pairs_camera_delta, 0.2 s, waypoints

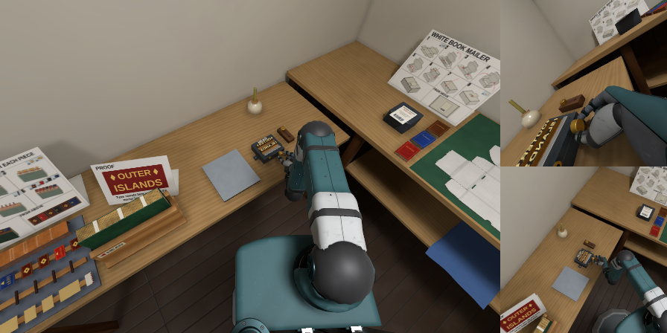R 160 -59 1085, -57 -53 63, 82 -42 38, 8, tips 6 30 124, 18 62 125, 6 45 69. Base. Head -2 58. Camera 923, 0 -53 -85

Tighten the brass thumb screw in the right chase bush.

position x=+0 y=+1 z=+0 rotation rx=-0.3 ry=-0.1 rz=+0.2 grip=-3 thumb thumb_x=+8 thumb_y=-4 thumb_z=+1 index index_x=-3 index_y=+3 index_z=+0 middle middle_x=+0 middle_y=+0 middle_z=-1 | base forward=+0 left=+0 turn_left=+0.0
